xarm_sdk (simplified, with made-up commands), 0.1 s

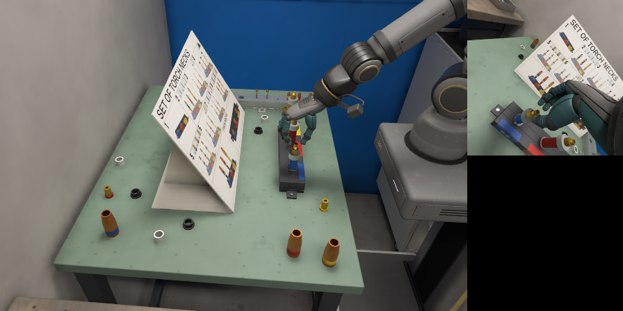R 421 81 131, 0 0 -100, 100 -1 0, 19, tips 13 23 105, 20 55 106, 5 55 105. Base. Camera 514 737 627, 6 -76 -64, -100 -7 0
arm.set_servo_cartesian([420.6, 81.2, 131.0, 180.0, 0.0, 89.2])
arm.set_gripper_position(196)
arm.move_thumb(12.8, 23.5, 104.8)
arm.move_index(19.9, 54.7, 105.8)
arm.move_middle(5.0, 54.6, 105.5)
base.move(0.0, 0.0, 0.0)

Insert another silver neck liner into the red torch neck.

arm.set_servo_cartesian([429.8, 47.2, 155.1, 180.0, 0.0, 89.2])
arm.move_thumb(12.5, 23.3, 104.8)
arm.move_index(19.9, 54.6, 105.8)
arm.move_middle(5.0, 55.3, 105.7)
base.move(0.0, -0.2, 0.0)
